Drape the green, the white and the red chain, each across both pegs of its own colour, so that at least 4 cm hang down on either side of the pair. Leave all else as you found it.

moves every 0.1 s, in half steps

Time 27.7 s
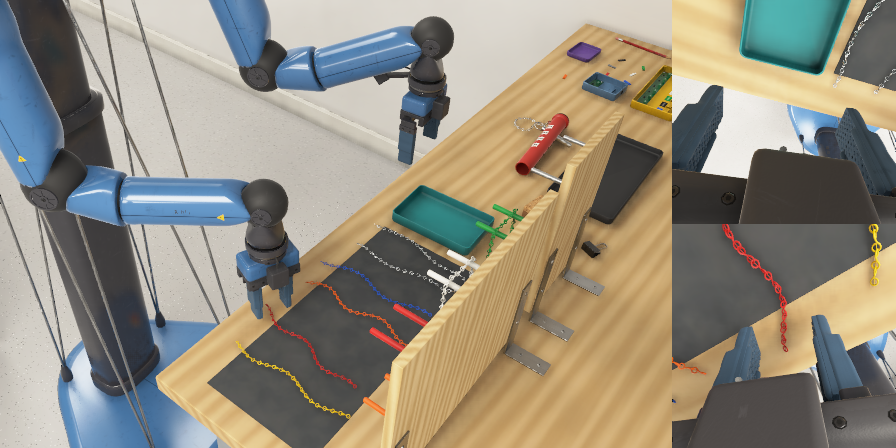C542 R476733453502600497413500450045e395667459 L543699530500600500446500416094e468663545

R504532491500512500500
R502526497500504500500
R501514498
hold
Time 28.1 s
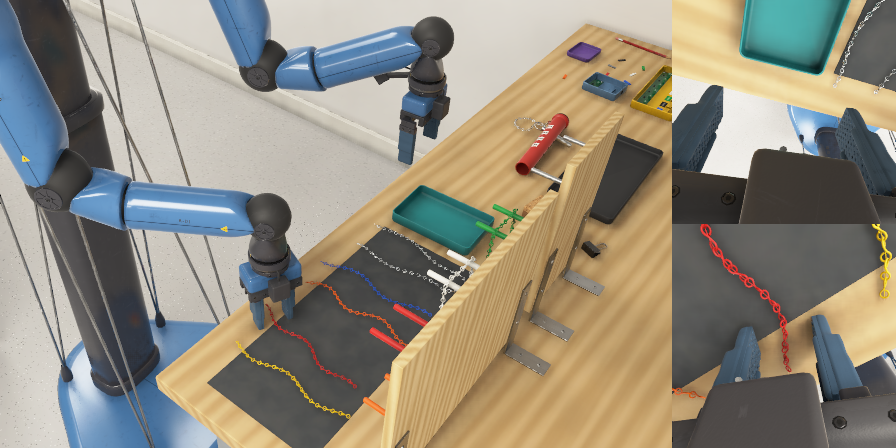C542 R477737452501600497411500454045e397667458 L543699530500600500446500416094e468663545

hold
R500500500500500500460
R500500500500500500460
R500500500500500500460
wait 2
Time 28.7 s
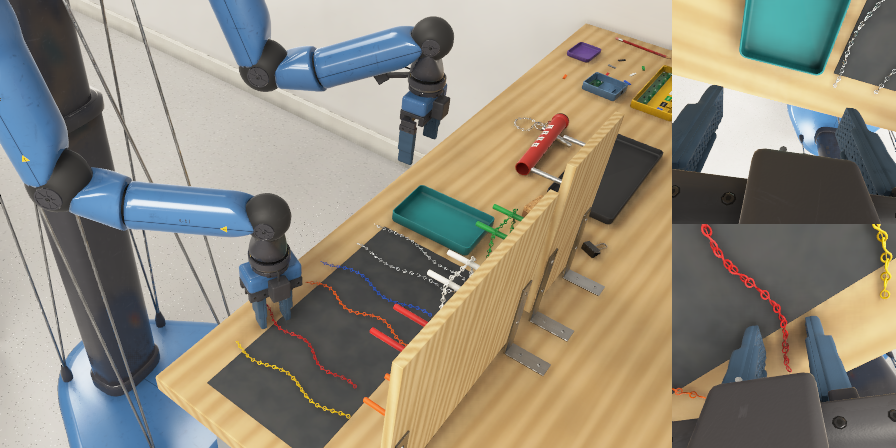C542 R477737452502600497411500454028e397667458 L543699530500600500446500416094e468663545

R499500502500500500465
hold
R498500499
hold
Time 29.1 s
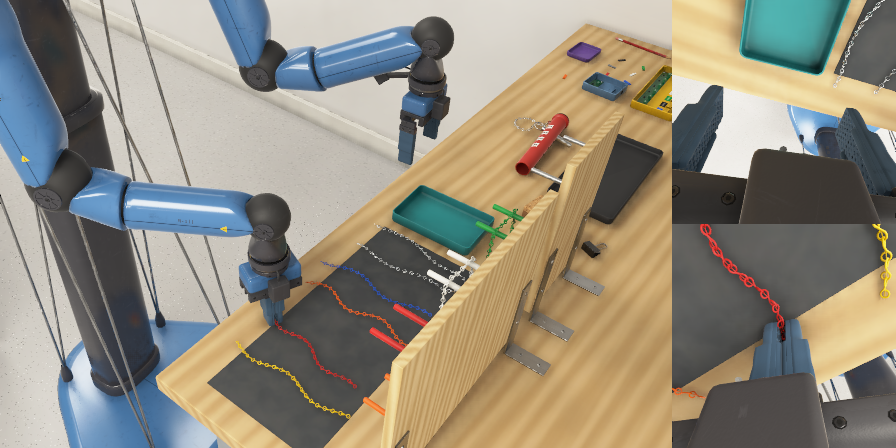C542 R477737452502600497411500454005e397667458 L543699530500600500446500416094e468663545

hold
hold
R500494500
R503486499498500499500
R506476494495498497500
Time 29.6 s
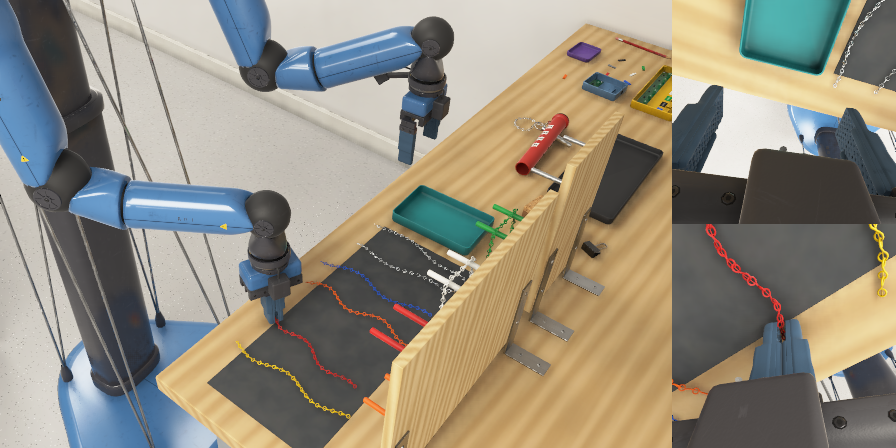C542 R477735451502600496411500453005e396667458 L543699530500600500446500416094e468663545

R510466492493494496500
R515454488491492492500
R521444483488490489500
R526432479484488487500
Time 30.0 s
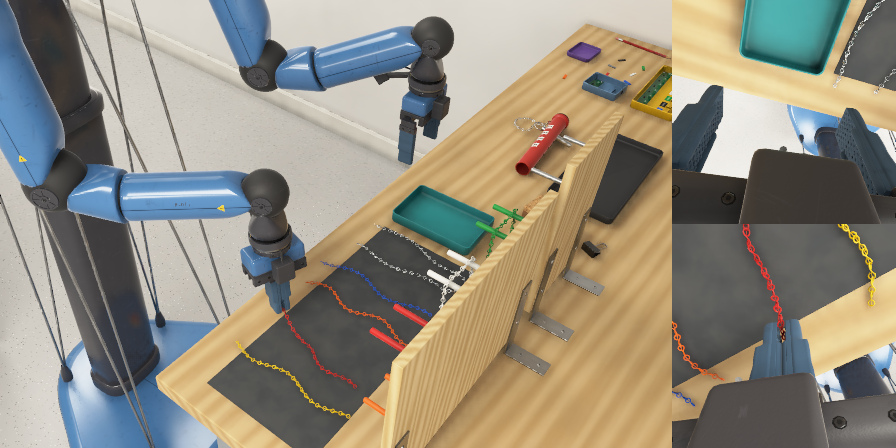C542 R481724448510599489415502447005e395667458 L543699530500600500446500416094e468663545

R530424477481484485500
R535418473478482483500
R539414471476482482500
R540412469476482482500
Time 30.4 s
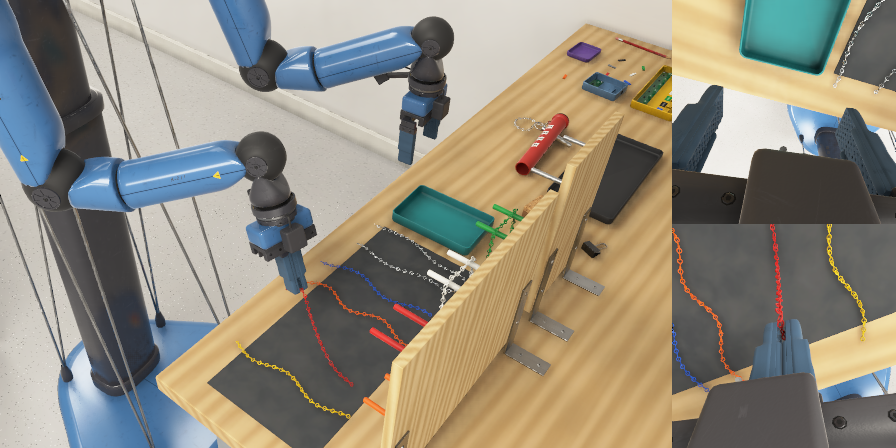C542 R489705442525593475423503436005e395667459 L543699530500600500446500416094e468663545

R540414469477480480500
R539414466477482480500
R539414463478484483500
R538414461481488485500
